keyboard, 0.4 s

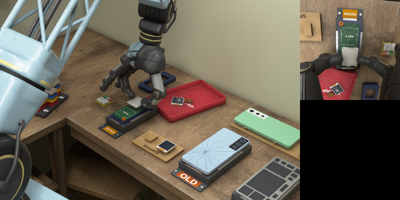R -20 755 1190, -18 97 -14, -72 -3 69, 30, tips 0 -28 158, 30 110 168, 0 25 160, -30 110 168. Camera 806, 1 53 85, 100 -2 0

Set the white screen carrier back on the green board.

> d1 f3 s2 x15
